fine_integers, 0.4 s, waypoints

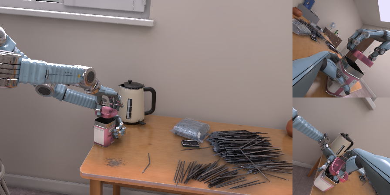R 569 168 860, -2 -3 -100, 38 92 -4, 77, tips 22 60 130, 25 153 126, 7 153 128, -11 150 122, -28 156 103. L 574 197 761, -35 -91 -21, -94 35 0, 79, tips 16 -37 128, 25 -132 128, 7 -132 127, -11 -133 122, -28 -130 106. Camera 815 -827 1287, -7 94 -33, 99 10 8
56938,16825,86042,-6085,-30722,581,7719,2184,5957,12962,2540,15338,12584,673,15316,12752,-1130,15021,12159,-2802,15587,10298,57367,19716,76101,10592,-15331,8583,7888,1648,-3679,12776,2470,-13187,12755,668,-13247,12743,-1144,-13255,12217,-2765,-12996,10624

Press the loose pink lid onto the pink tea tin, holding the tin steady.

56595,17217,85026,-5967,-30760,551,6167,2184,6956,12856,2561,14702,12787,654,14822,12902,-1145,14425,12432,-2804,15589,10297,57393,19720,75985,10611,-15312,8558,6250,1590,-4391,12860,2481,-12564,12823,663,-12969,12726,-1140,-13062,12221,-2758,-13076,10634
